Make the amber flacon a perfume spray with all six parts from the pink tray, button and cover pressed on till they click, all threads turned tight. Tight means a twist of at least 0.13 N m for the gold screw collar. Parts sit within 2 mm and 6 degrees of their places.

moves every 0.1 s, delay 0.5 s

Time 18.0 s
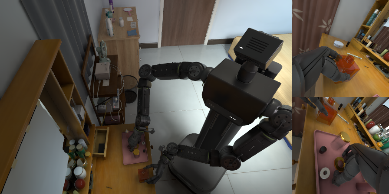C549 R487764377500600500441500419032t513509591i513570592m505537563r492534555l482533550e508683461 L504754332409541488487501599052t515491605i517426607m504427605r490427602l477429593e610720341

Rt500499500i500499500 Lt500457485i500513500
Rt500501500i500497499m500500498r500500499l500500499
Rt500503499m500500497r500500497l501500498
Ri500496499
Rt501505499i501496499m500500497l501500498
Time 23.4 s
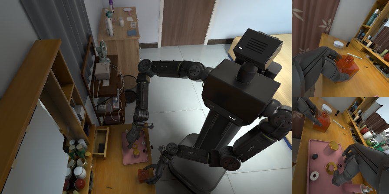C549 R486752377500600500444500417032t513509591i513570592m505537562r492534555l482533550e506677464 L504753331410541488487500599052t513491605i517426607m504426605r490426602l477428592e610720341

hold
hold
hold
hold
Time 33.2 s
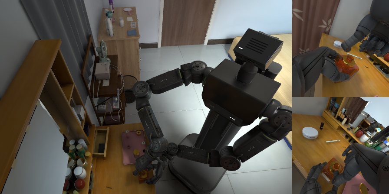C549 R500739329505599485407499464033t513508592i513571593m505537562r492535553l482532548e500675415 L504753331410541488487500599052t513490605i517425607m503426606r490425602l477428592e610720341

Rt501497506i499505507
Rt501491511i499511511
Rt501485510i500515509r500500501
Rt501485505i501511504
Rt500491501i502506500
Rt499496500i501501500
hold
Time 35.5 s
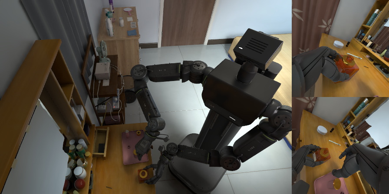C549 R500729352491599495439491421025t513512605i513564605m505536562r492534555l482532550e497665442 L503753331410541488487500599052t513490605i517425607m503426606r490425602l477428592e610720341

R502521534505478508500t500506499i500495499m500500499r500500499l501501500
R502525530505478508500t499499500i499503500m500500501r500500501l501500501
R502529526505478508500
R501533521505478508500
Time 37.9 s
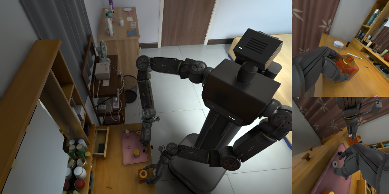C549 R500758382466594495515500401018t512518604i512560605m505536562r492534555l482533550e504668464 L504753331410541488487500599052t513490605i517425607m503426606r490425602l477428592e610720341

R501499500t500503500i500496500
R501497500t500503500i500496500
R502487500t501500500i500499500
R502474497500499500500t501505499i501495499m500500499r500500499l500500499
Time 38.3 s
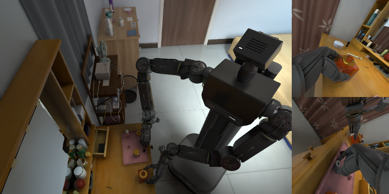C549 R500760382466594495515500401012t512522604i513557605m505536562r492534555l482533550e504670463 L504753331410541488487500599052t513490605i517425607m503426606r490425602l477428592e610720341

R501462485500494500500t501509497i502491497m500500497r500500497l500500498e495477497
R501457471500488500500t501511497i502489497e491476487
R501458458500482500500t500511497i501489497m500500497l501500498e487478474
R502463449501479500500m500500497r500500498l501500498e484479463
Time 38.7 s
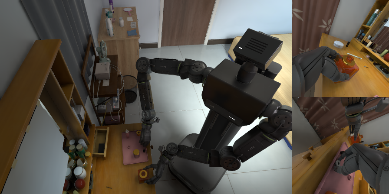C549 R500760382466594495516500401009t512524604i513555605m505536562r492534555l482533550e504669463 L503753331410541488487500599052t513490605i517425607m503426606r490425602l477428592e610720341

R503467445500477500500r500500498e484480454
R502470443500477500500m500500497r500500498l500500498e485481449
R502473444499476500500e489488451
R502476445499476500500m500500497r500500498l500500498e493498454
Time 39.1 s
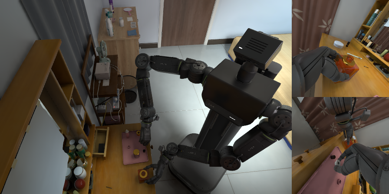C549 R500748376467594492523500403007t513525604i514553605m505536560r492534553l482533548e503663462 L504753331410541488487500599052t513490605i517425607m503426606r490425602l477428592e610720341

R503481447499476500500e495506455
R504487450499476500500 Le500500500
R504496456499476500500m500501498r500501498l500501499
R503505462499476500500
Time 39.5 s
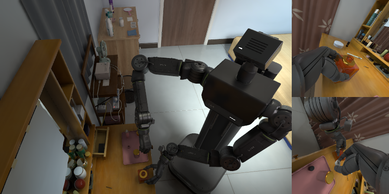C549 R500738358470594485548501412007t512526604i513553605m505536556r492534551l483533546e498657449 L503753331410541488487500599052t513490605i517425607m503426606r490425602l477428592e610720341

R503516474499479499500
R503521484499484499500
R502517493499490500500
R502510498r499501499l500501499
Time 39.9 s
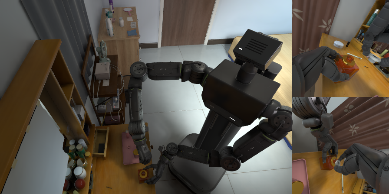C549 R500732340475594477570501428007t512526604i513553605m505536554r492533549l482533544e495657433 L504753331410541488487500599052t513490605i517425607m503426606r490425602l477428592e610721341

hold
hold
R501499500
hold
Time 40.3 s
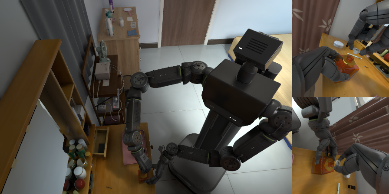C549 R501738331482594471585500447007t512526604i513553605m505537553r492534548l482534544e497667421 L503753331410541488487500599052t513490605i517425607m503426606r490425602l477428592e610720341

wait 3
R501501500
R500503500
R500505500
R500506500
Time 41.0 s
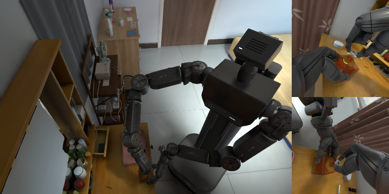C549 R501739331482594470586500448007t512526604i513553605m505537553r491535547l482535543e497668421 L504753331410541488487500599052t513490605i517425607m503426606r490425602l477428592e610720341

R501504500
hold
hold
hold
hold
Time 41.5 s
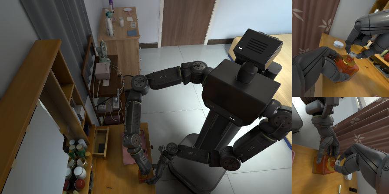C549 R500740331482594471586500448007t512526604i513553605m505537553r491535547l482535543e497669421 L504753331410541488487500599052t513490605i517425607m503426606r490425602l477428592e610720341

hold
hold
R501499500500501500500t501505499i501494499
Rt500499500i500499500
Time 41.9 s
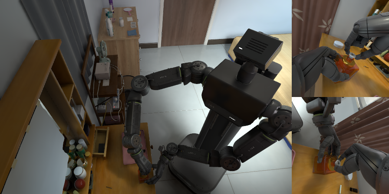C549 R500741331482594470586500448007t512526604i513553605m505537553r491535547l482535543e498670420 L504753331410541488487500599052t513490605i517425607m503426606r490425602l477428592e610720341

Ri500501500
R501499500500499500500t500498500i500501500
R501497500t500498500i500502500
R502495500t500497500i500503500
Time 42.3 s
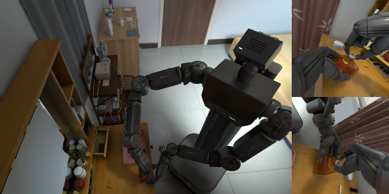C549 R500741331482594470586500448007t512526604i513553605m505537553r491535547l482535543e498670420 L504753331410541488487500599052t513490605i517425607m503426606r490425602l477428592e610720341

R502492501t500496500i500505499m500499504r500500502l500499502
R501490501t500496500m500499506r500499503l501498503
R497491504i500503500m500499507r500499506l500498504
R492492507m500500505l500499502
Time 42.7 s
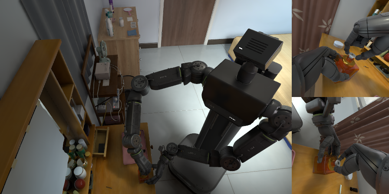C549 R500741331482594470585500448010t512524604i513555606m505537553r491535547l482535543e498670420 L504753331410541488487500599052t513490605i517425607m503426606r490425602l477428592e610720341

R489496509m500500504l500500501
R488499510m500500502r500500502l501500501
R492505507r500500502
R496509504t500499500m500501501l500500501
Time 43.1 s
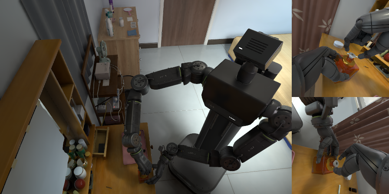C549 R500738331483594470586500448017t512519604i513560605m505536558r491534550l482533546e497669421 L504753331410541488487500599052t513490605i517425607m503426606r490425602l477428592e610720341

R499512501l500500501
R499513500r500500501l500500501 L502500500
R499516500l501500501e502506493
R499519500i501499500l501500501e502506491
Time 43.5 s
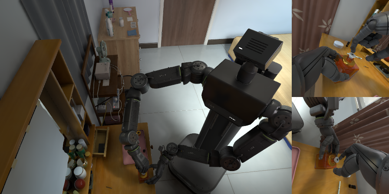C549 R496738334483594470586500448018t512519604i513561605m505536562r491534554l482533547e497669423 L503753331410541488487500599052t513490605i517425607m503426606r490425602l477428592e610720341

Rl500500501e502506494
Rl500500501
hold
R498514501i501498502
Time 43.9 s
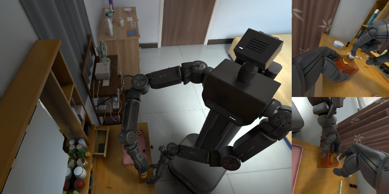C549 R496740334483594470586499449019t512518604i512561605m505537562r491534555l482533549e497671423 L504753331409541488487500599052t513490605i517425607m503426606r490425602l477428592e610720341

Ri502498502
hold
Ri502497501
hold
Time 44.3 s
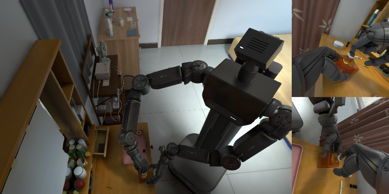C549 R496741334484593468586497449019t512518604i512562604m505537562r491534555l482533550e498671423 L504753331409541488487500599052t513490605i517425607m503426606r490425602l477428592e610720341

R499514500
Ri503497501
hold
hold
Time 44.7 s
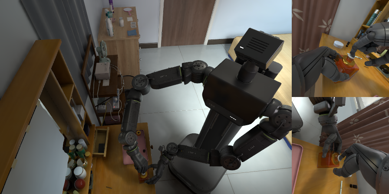C549 R496741334484593468586497449019t512518604i512562605m505537562r491534555l482533550e498672423 L504753331409541488487500599052t513490605i517425607m503426606r490425602l477428592e610720341

R498516500
R498518500
hold
Ri503497502
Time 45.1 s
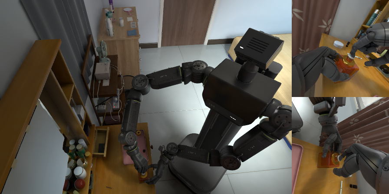C549 R496741334484593468586497449019t512518604i512561605m505537562r491534555l482533550e498672423 L504753331409541488487500599052t513490605i517425607m503426606r490425602l477428592e610720341

R499501499500500500500i504498502 L499501499
hold
L500501499
Ri502499500
Rt500499500
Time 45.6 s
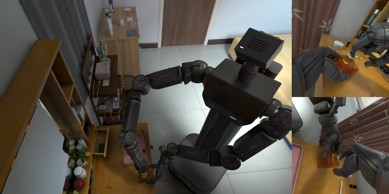C549 R496741334484593468586497449019t512518604i512561605m505537562r491534555l482533550e498672423 L504753331409541488487500599052t513490605i517425607m503426606r490425602l477428592e610720341

R501503500i501500499
hold
R501502500502500501500
R501498499504500503500
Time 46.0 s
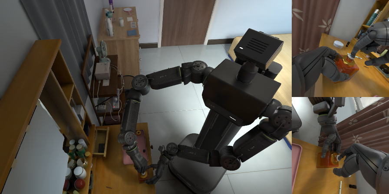C549 R495741334486593467586495449018t512518604i514560607m505537562r491534555l482533550e498672424 L504753331409541488487500599052t513490605i517425607m503426606r490425602l477428592e610720341

R501492501505501504500t501501500i499499499
R500483507504503504500t501505500i499494499m500500499r500500499 Lt500459486i499512500r501507500
R495476518501506503500t501510499i499490498m500500497r500500497l501500498
R490477536499511502500t501511498i500489498e496479543
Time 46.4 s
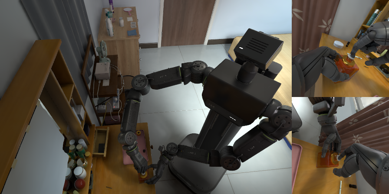C549 R495741334485593467586496449019t512517604i515561606m505537562r491534555l482533550e498672424 L504753331409541488487500599052t513490605i517425607m503426606r490425602l477428592e610720341

R484482551498516503500t500498501i499503501m500500501r500500501l500500501e499479558
R481488561498519503500m500500502r500500502e504481566
R480491564498520503500t499493501e510487568
R479492565497521503500e515490566
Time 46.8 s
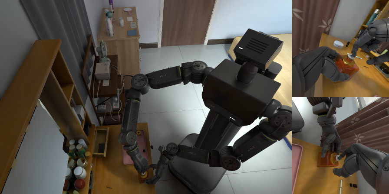C549 R495739334482594471585501448017t513518604i514559605m505537562r491534555l482533550e497669424 L503753331409541488487500599052t513490605i517425607m503426606r490425602l477428592e610720341

R480493565497521503500e520492564
R480493565497521503500
R480495564498520503500
R480500562498519503500
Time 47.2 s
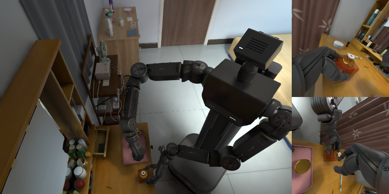C549 R490732349474593473576503435012t513522604i513556605m505537562r491534555l482533550e496662441 L503753331409541488487500599052t513490605i517425607m503426606r490425602l477428592e610720341

R482507555498517503500
R487515542499513502500
R492518527499509502500
R496514513
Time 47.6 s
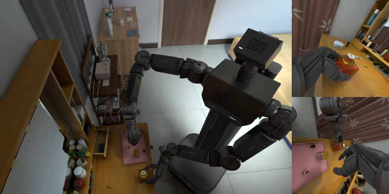C549 R482730371464591477558502418016t512519604i513558606m505537562r491534555l482533550e503659463 L503753331409541488487500599052t513490605i517425607m503426606r490425602l477428592e610720341

R499507505
hold
hold
hold
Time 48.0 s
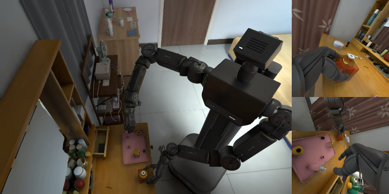C549 R476731390458589483540501408016t512519604i513558606m505537562r491534555l482533550e512659478 L503753331409541488487500599052t513490605i517425607m503426606r490425602l477428592e610720341

hold
hold
hold
hold
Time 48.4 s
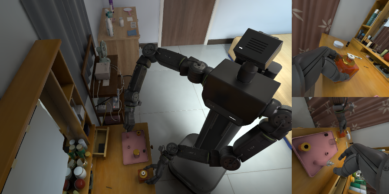C549 R475735394456588484536501407016t512519604i513558606m505537562r491534555l482533550e513659479 L503753331409541488487500599052t513490605i517425607m503426606r490425602l477428592e610720341

R501507500
R501515500
R501520500
R500518499t500503500i500496500
R501512499500501500500t500505500i500494500
R501506500i500494500
Rt500504500i500494500
R502500500500499500500t500504500i500494500
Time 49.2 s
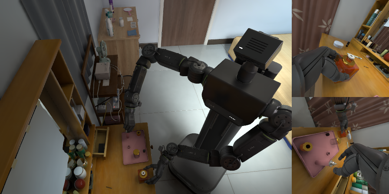C549 R475738394456588484536501407016t512519604i513558606m505537562r491534555l482533550e512659478 L503753331409541488487500599052t513490605i517425607m503426606r490425602l477428592e610720341

Ri501494500
R501499499t500504500i501493499
Rt500504500i500497499
R501497500t500505499i501493498l501500499
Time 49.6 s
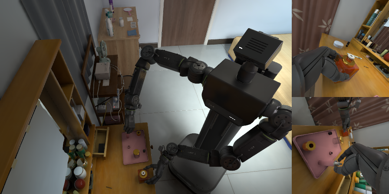C549 R474742394456588484536501407009t513524604i513553606m505537562r491534555l482533550e510660476 L503753331409541488487500599052t513490605i517425607m503426606r490425602l477428592e610720341

R501487500t501510497i502488496m500500498r500500498l501500498
R501473499t502515494i503483493m500500497
R502456499r500500497l501500498
R503445497500499500500t502516495i503483494m500500497l501500498
